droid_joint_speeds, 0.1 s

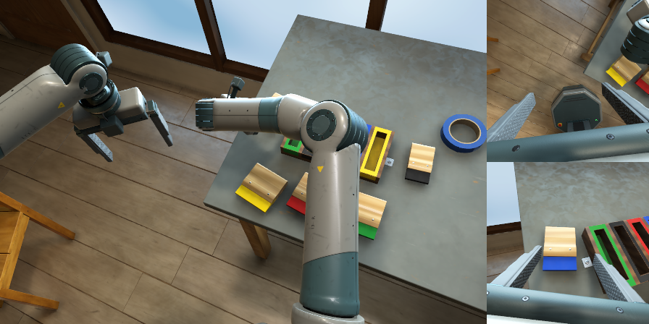R joints 109 23 -126 87 72 -85 -57, 762 -306 868, 34 -58 -74, -85 -52 1, 99. L joints 130 11 -110 78 -50 89 -120, 601 10 1110, 0 0 -100, 0 -100 0, 128. Torso joints 572. Camera 112 -230 1837, 47 3 -88, -21 -97 -14

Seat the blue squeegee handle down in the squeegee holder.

[-0.16, 0.13, 0.22, 0.11, -0.36, -0.03, -0.07, 0.23, 0.00, 0.00, 0.00, -0.01, 0.00, 0.00, 0.00, 0.00, 0.000]
